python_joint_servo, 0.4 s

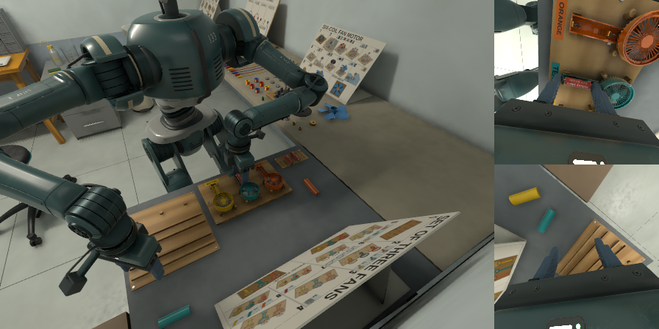R joints 101 72 -111 103 -89 79 -93, 425 -388 92, 0 0 -100, -83 -55 0, 67. L joints 69 13 -92 111 -111 91 172, 316 -20 25, 0 -1 -100, 96 -27 0, 57. Torso joints 382. Base. Camera 730 -356 592, -54 48 -69, 67 74 -2
right.servo_j([1.756, 1.265, -1.936, 1.804, -1.561, 1.372, -1.630])
right.gripper.move(0.067)
left.servo_j([1.205, 0.234, -1.600, 1.929, -1.941, 1.582, 2.997])
left.gripper.move(0.057)
torso.move(0.382)
base.move(0.000, 0.000, 0.000)

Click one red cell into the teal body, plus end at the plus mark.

left.servo_j([1.218, 0.235, -1.584, 1.942, -1.922, 1.598, 3.003])
left.gripper.move(0.053)
